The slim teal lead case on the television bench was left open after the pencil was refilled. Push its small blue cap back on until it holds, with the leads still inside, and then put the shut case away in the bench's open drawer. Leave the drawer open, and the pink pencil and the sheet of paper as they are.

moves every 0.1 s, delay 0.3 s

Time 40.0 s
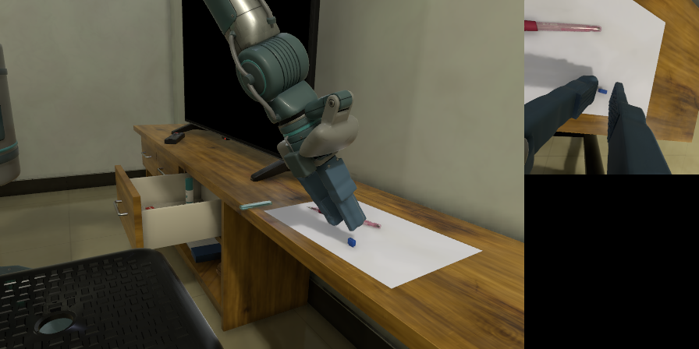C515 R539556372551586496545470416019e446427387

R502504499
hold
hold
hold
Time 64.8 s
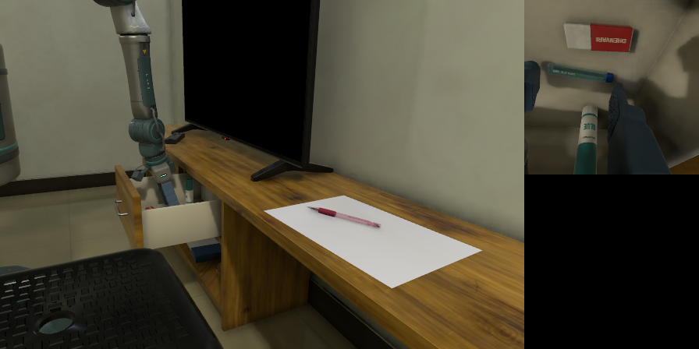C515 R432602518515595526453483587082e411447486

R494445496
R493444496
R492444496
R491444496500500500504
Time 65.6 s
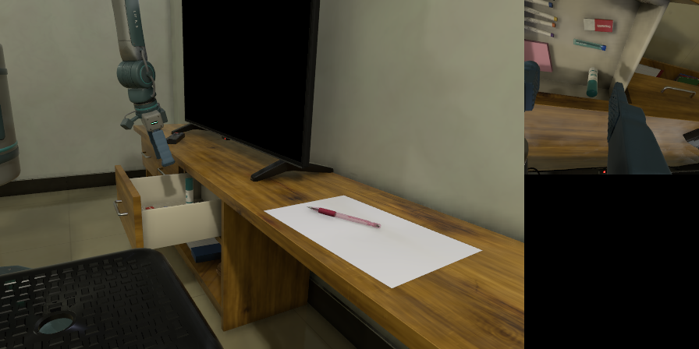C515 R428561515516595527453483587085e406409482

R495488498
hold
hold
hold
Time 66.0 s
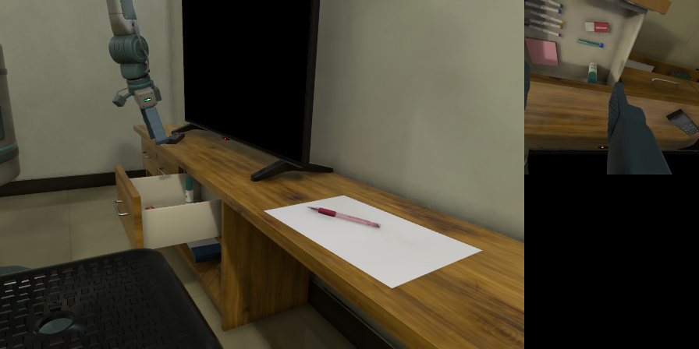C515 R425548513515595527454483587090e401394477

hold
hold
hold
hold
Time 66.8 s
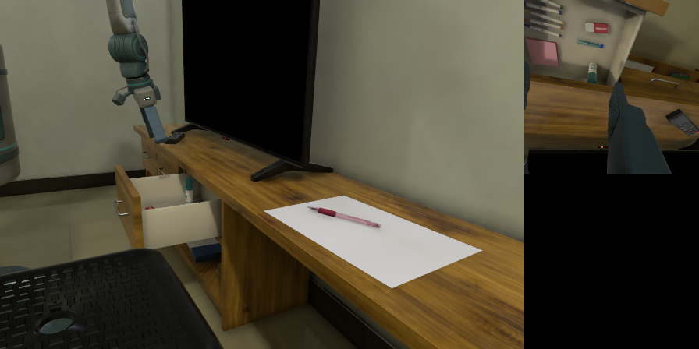C515 R425547513514595527453483587090e400394476

done
